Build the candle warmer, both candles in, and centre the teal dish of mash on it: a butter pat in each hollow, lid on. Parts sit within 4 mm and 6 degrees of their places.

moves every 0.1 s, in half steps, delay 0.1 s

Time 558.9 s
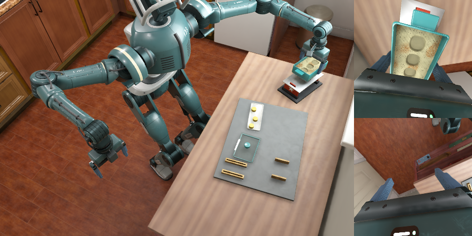C552 R419749392500600500570500571110e365690443 L637776529500600499439500579096e583714582

L478508483e501500502
L482510488
L491514493
L497518497
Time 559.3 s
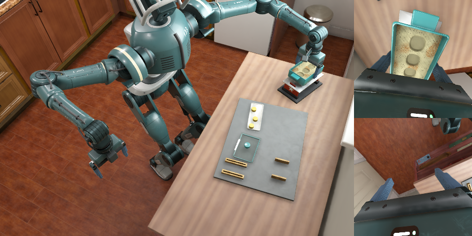C552 R419749392500600500570500571110e365690443 L633778526500600499439500579096e583715582

L500516500
L500508500
L500502500
hold
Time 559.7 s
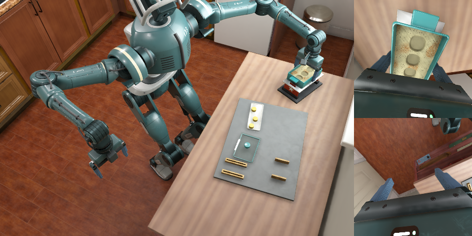C552 R419748392500600500570500571110e365690443 L633783526500600500439500579096e584716581

hold
L500494500500500500500
hold
hold
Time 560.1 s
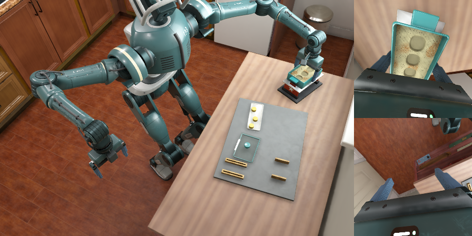C552 R419749392500600500570500571110e365690443 L633783526500600500439499579096e584716581

hold
L500500500500500500515
hold
L498500501500500500500
hold
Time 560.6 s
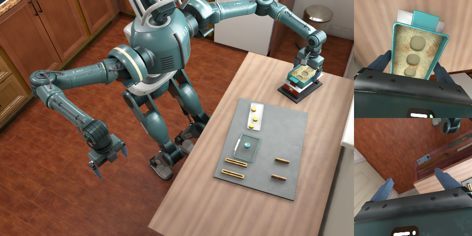C552 R419749392500600500570500571110e365690443 L633783525500600500439500579109e584716581

hold
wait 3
L501502502
hold
L500502500
